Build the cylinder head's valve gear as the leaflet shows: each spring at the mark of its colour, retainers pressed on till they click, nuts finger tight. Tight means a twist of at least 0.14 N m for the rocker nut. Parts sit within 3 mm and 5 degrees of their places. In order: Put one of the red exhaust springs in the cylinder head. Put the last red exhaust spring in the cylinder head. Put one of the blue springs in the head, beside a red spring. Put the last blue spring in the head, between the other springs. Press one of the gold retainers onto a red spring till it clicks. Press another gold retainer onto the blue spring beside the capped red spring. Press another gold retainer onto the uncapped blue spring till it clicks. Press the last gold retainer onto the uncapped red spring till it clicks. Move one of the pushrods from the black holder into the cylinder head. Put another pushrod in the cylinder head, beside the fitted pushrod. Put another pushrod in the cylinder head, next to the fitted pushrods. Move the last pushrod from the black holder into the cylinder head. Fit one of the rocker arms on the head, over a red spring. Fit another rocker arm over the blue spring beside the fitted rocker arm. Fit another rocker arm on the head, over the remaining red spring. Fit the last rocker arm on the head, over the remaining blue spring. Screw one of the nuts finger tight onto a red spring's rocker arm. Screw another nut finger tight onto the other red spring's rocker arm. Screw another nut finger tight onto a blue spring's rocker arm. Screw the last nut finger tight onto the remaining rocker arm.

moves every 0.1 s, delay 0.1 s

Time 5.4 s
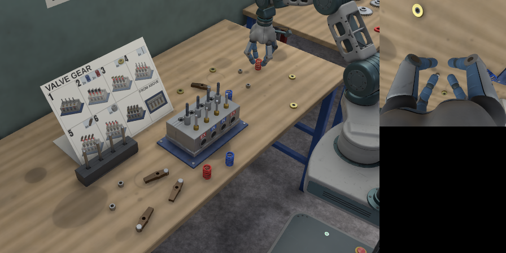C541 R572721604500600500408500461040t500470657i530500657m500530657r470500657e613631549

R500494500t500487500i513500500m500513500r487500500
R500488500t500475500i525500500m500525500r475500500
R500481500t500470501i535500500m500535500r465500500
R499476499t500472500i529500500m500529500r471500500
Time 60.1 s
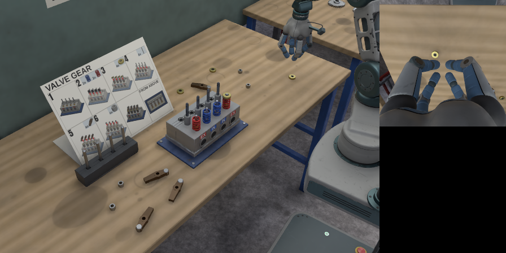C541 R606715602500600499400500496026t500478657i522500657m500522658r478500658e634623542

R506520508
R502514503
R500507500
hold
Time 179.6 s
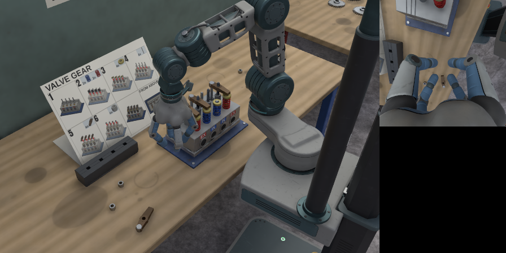C541 R488704462501600500528500404040t500471657i529500657m500529658r471500658e550613494

R476519454499496501500
R475520454499496501500
R475521455499496501500
R476522457499496501500
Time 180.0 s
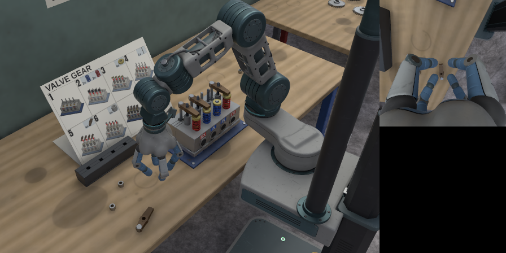C541 R478713442501600500534500406040t500471657i529500657m500529658r471500658e534618481

R478523461500497501500
R482523468500498501500
R487521476499498501500
R492517487
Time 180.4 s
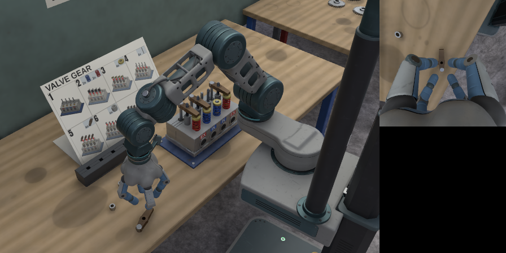C541 R470723426501600501538500408040t500471657i529500657m500529658r471500658e521625467

R496513495
R498507499
hold
hold
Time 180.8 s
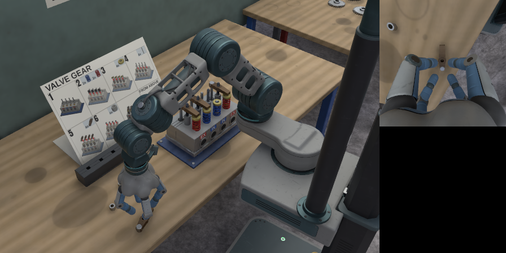C541 R468728423500600500539500408040t500471657i529500657m500529658r471500658e517628463

hold
hold
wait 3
R500506501t500497500i503500500m500503500r497500500
R499514501500499500500
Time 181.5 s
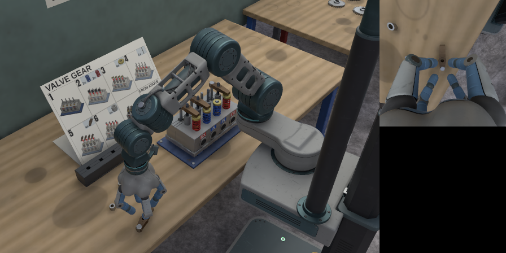C541 R468728423500600500539500408040t500470657i530500657m500530658r470500658e517628463

R499521501
R500525501500499500500
R500523501
R500519501
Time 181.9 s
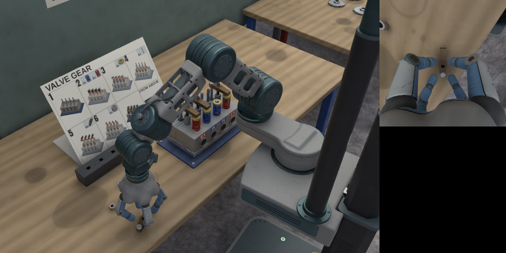C541 R468738424500600500540500408045t500468657i532500657m500532658r468500658e514632461

R500514500
R500509500
R500505500
hold
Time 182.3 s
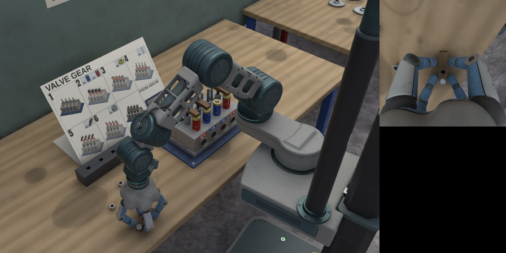C541 R468743424500600500540500408046t500468657i532500657m500532658r468500658e513634460

hold
Rt500504500i495500500m500494500r505500500
hold
Rt500504500i495500500r505500500
Rt500504500i495500500m500494500r506500500
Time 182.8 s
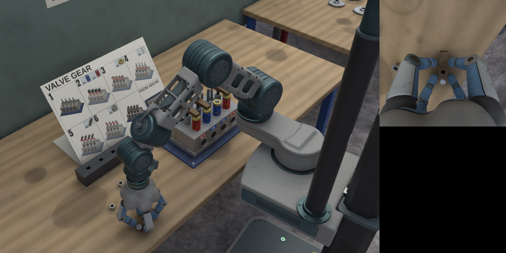C541 R468743424500600500540500408040t500471657i529500657m500529658r471500658e513634460

Rt500504500i495500500m500494500r505500500
Rt500504501i495500500m500494500r505500500
Rt500504500i500500499m500499499r500500499
Rt500502499i495500498m500494498r506500498
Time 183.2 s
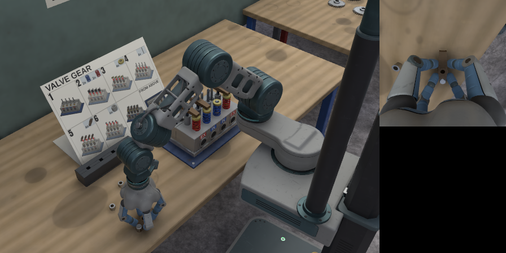C541 R468742424500600499540500408032t500474658i526500658m500525658r475500658e513634460

Rt500504497i490500496m500489495r511500495
Rt500504497i489500496m500488495
hold
Rt500505498i492500497m500490496
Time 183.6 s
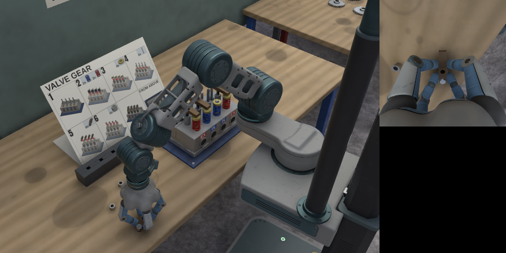C541 R468743424500600499540500408030t500475657i524500657m500524658r476500657e513634460

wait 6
R501491501
R502480503500502500500
R506469511500507500500
R510462520500512500500
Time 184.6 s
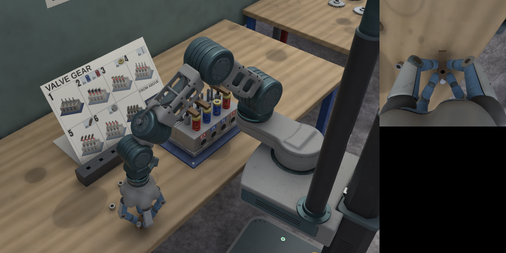C541 R468739424500600499539500408030t500475657i524500657m500524658r476500657e514632461

R515461530500516500500
R519463537501519499500
R520466541501522499500
R521469542500524499500
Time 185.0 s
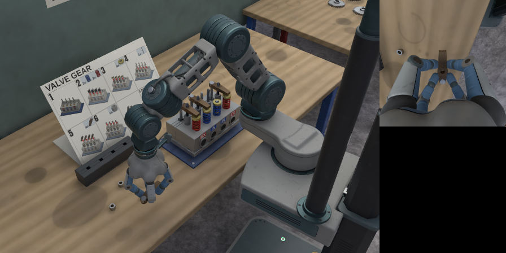C541 R474723436499600500517500402029t500475657i524500657m500524658r476500657e525622473

R522471543500526499500
R523473544500528499500
R523474545500529499500
R523475546500529499500
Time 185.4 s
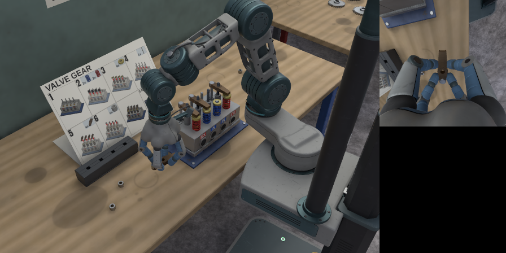C541 R483710455499600499479499402029t500475657i524500657m500524658r476500657e541615487

R523477547501530499500
R523478547501530499500
R523479547500530499500
R524480547500529499500
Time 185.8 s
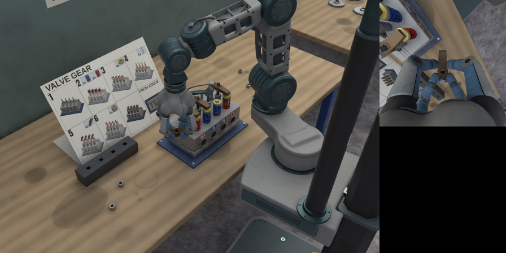C541 R493700475499600500439499421029t500475657i524500657m500524658r476500657e558612498

R524481548500528499500
R524482548500528499500
R524485549501526499500
R524487549501524500500
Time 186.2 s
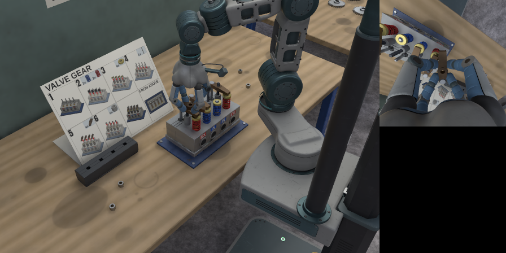C541 R503691496500600499411499454029t500475657i524500657m500524658r476500657e573612504

R524491547500521500500e523500503
R523497545500519499500
R519506537501515499500
R511513525501510500500
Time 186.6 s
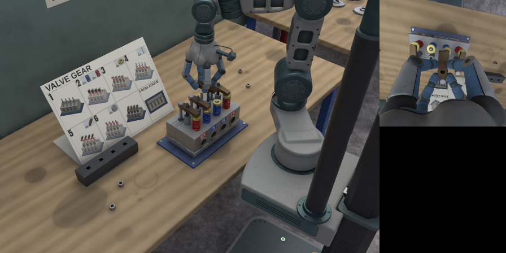C541 R513688516500600499401500485029t500475657i524500657m500524658r476500657e584612505

R506515513501506500500
R503513505500504500500
R500507501
hold
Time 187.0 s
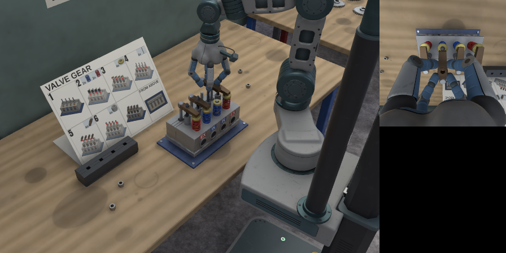C541 R517694524500600499400500497029t500475657i524500657m500524658r476500657e584612505

R500500500501500500500
hold
hold
hold
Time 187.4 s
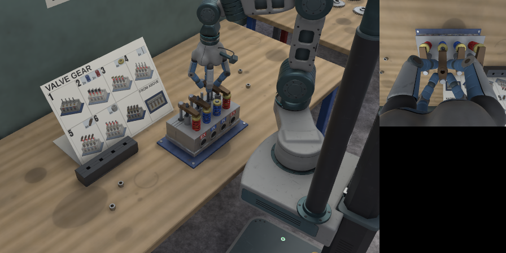C541 R517694524500600500400500497029t500475657i524500657m500524658r476500657e584612505

hold
R501501500
R501504500
R501505500
R500505500500501500500
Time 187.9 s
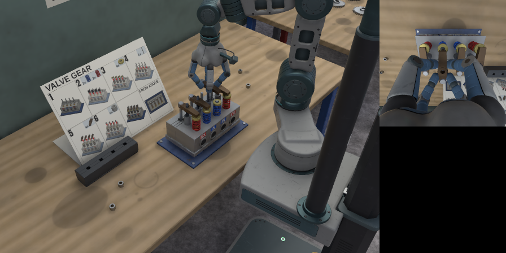C541 R517695524500600500400500497029t500475657i524500657m500524658r476500657e584612505

R500505500
R500505500
R500505500i492499497m499490496r509499496
R500504500i492499497m499490496r509499496
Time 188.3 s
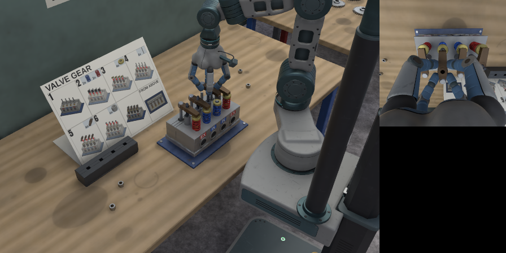C541 R517698524500600500400500497029t500475657i524500657m500524658r476500657e584612505

R500504500i492499497m499490496r509499496
R500505500i492499497m499490496r509499496
R500505500i492499497m499490496r509499496
R500505500i492499497m499490496r509499496
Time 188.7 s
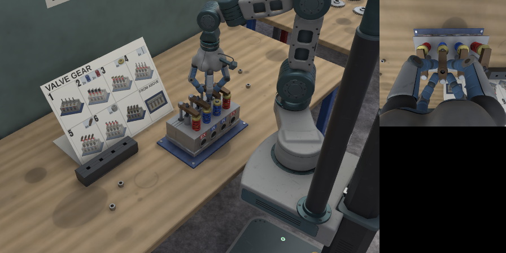C541 R517700524500600500400500498029t500475657i524500657m500524658r476500657e583612505

R500505500i492499497m499490496r509499496
R500505500i492499497m499490496r509499496
R501505500i492499497m499490496r509499496
R501504500i492499497m499490496r509499496
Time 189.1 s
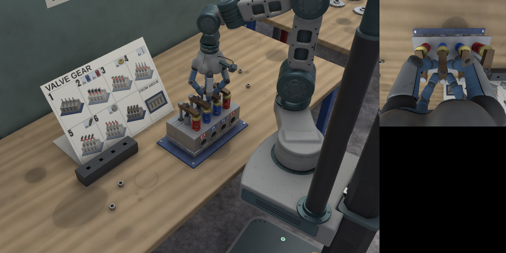C541 R517702524500600500400500498029t500475657i524500657m500524658r476500657e582612506

R500502499i492499497m499490496r509499496
Ri492499497m499490496r509499496
R500500500i492499497m499490496r509499496
Ri492499497m499490496r509499497
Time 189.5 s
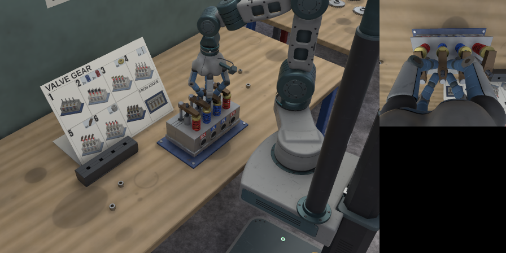C541 R517704524500600500400500497029t500475657i524500657m500524658r476500657e582612506

Rt500504499i494499498m499493497r507499498
Rt500501499i498500499m500498499r502500499
Rt500499500i501500500m500501500r499500500
Rt500497500i503500500m500503500r497500500
Rt500496500i504500500m500503500r497500500
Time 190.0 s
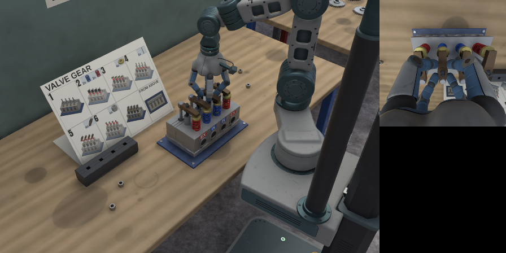C541 R517704524500600500400500498031t500474657i525500657m500524658r475500658e582612506

Rt500497500i503500500
Rt500499500
Ri501500500m500503500r498500500
Ri501500500
Rt500500501r498500500
Rt500499501i501500500
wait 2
R500492500
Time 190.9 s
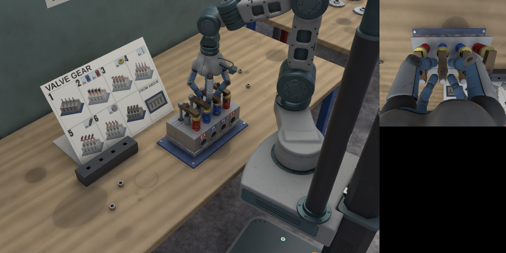C541 R517704524500600500400500498040t500471658i529500658m500530658r471500658e582612506

R500483500
R502477502500498500500
R504475506500497500500
R512480518500494500500
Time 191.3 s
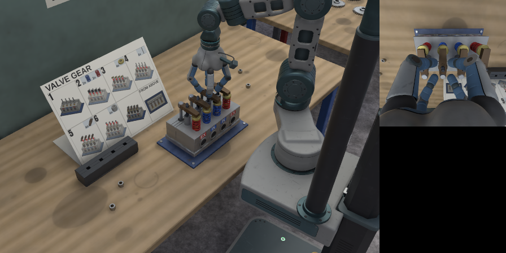C541 R517697524500600500400500496040t500470658i530500658m500530658r471500658e584612505

R520488530500491499500
R527498540500487499500
R529506544500484500500
R530511545500482500500
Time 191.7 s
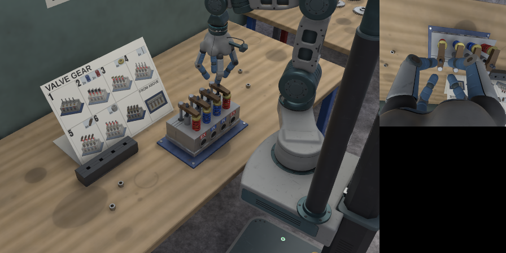C541 R527692538500600500402500480040t500470658i530500658m500530658r471500658e589612505

R530514545500481500500
R529517544501480500500
R529519543501479500500
R529521543501479500500
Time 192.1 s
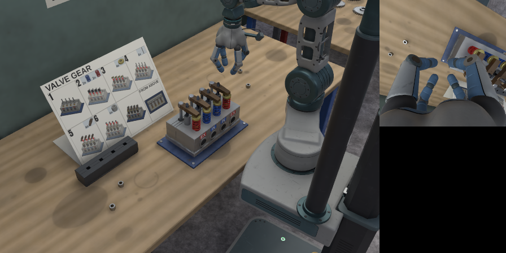C541 R538698555500600499410499456040t500470658i530500658m500530658r470500658e589612509

R529523543501479500500
R528525542501480500500
R527527541502481500500
R525529538502483500500e502514529
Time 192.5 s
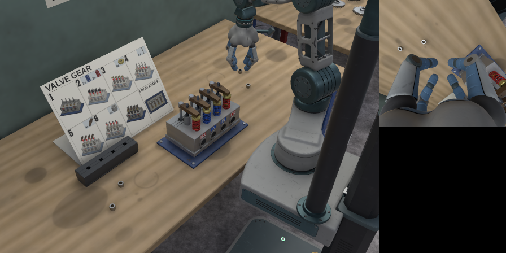C541 R550707574500600498428499430040t500470658i530500658m500530658r470500658e587615519

R522531533501485500500
R517531525501488500500
R509529516501492500500
R504523508501495500500
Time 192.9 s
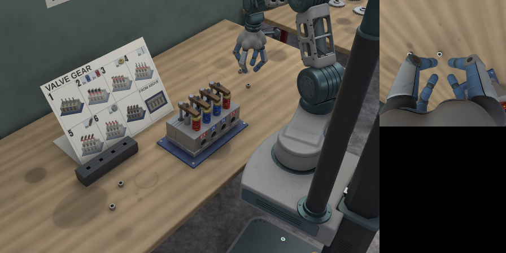C541 R560720588500600499446499416040t500470658i530500658m500530658r470500658e587621531

R502516502502497500500
R500508500
hold
R499500500500500500500
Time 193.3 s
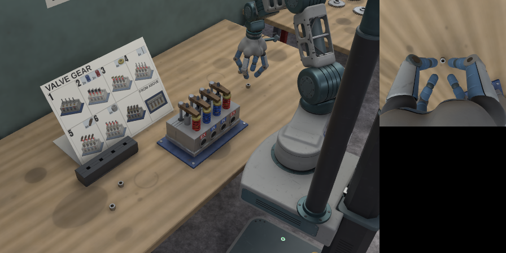C541 R561727590500600500451500413040t500470658i530500658m500530658r470500658e586623535

hold
hold
R500507499
R500515499
R500522500
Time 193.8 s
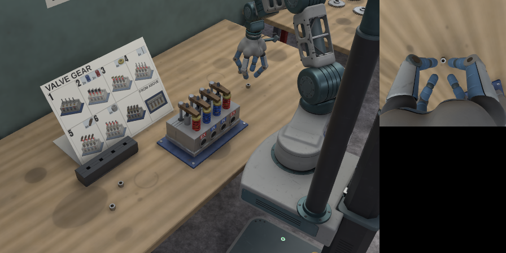C541 R561728590500600500451500413040t500470658i530500658m500530658r470500658e586624535

R501525500
R501523499
R500519500
R499514500
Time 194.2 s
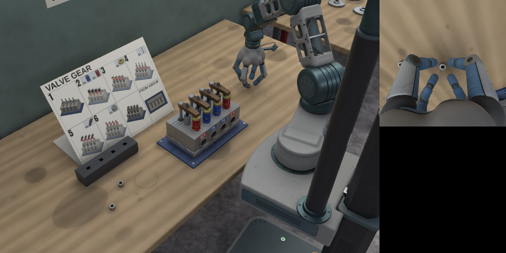C541 R561739590500600500451500413040t500470658i530500658m500530658r470500658e584628540

R500509500
R501504500
hold
hold
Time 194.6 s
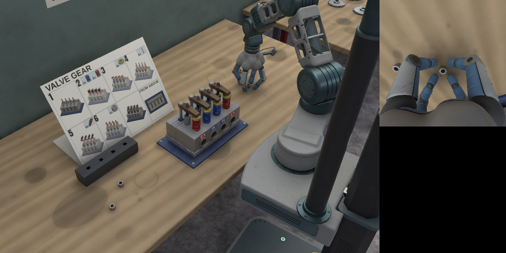C541 R561743590500600500451500413040t500471658i530500658m500530658r471500658e583629541

Rt500506500i495500500m500494500r506500500
hold
Ri495500500
Rt500506500i495500500m500494500r506500500
Rt500506500i495500500m500494500r506500500
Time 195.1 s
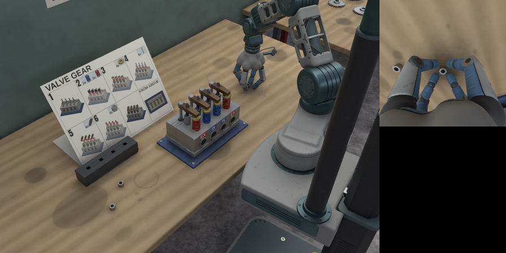C541 R561743590500600500451500413030t500476658i525500658m500525658r476500658e583629541

Rt500506500i495500500m500494500
Rt500506500i495500500m500494500r506500500
Rt500506500i495500500m500494500r506500500
Rt500506500i495500500m500494500r506500500
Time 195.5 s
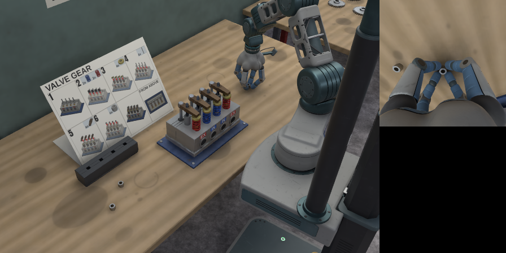C541 R561743590500600500451500413018t500482658i520500658m500519658r481500658e583629541

Rt500502499i499500499m500498499r502500499
Rt500504497i494500497m500493496r506500496
Rt500507496i490500495m500488494r510500494
Rt500509495i487500494m500486493r513500493
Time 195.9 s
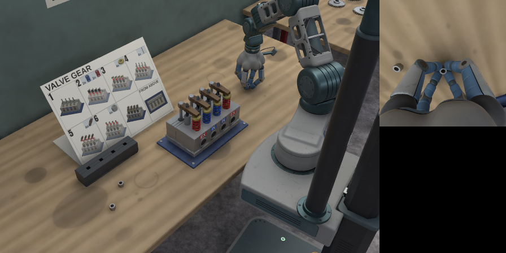C541 R561743590500600500451500413015t500484658i518500658m500518658r484500658e583629541

R500501500
hold
hold
hold
R500493499
